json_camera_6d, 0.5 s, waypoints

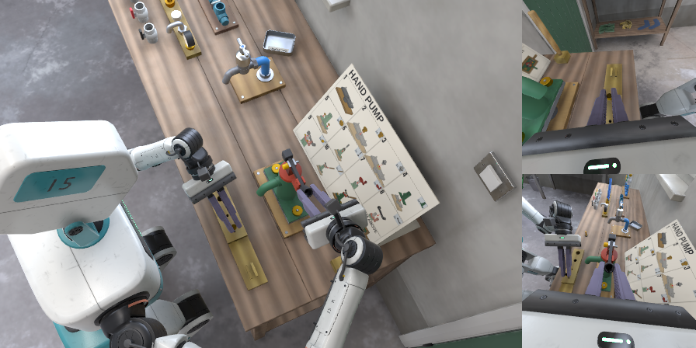R 109 45 1173, -31 -42 85, 92 -37 15, 22. L -73 137 1350, 42 83 37, -83 52 -21, 12. Base. Camera 1375, 1 -37 -93
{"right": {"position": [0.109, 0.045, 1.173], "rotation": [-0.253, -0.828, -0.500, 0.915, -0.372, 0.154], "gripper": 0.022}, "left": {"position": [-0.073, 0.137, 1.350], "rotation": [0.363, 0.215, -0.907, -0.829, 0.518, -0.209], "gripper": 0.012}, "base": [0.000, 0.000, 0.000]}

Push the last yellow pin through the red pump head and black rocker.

{"right": {"position": [0.109, 0.045, 1.172], "rotation": [-0.252, -0.827, -0.502, 0.915, -0.372, 0.153], "gripper": 0.012}, "left": {"position": [-0.039, 0.098, 1.276], "rotation": [-0.028, 0.407, -0.913, -0.682, 0.660, 0.315], "gripper": 0.000}, "base": [0.000, 0.000, 0.000]}
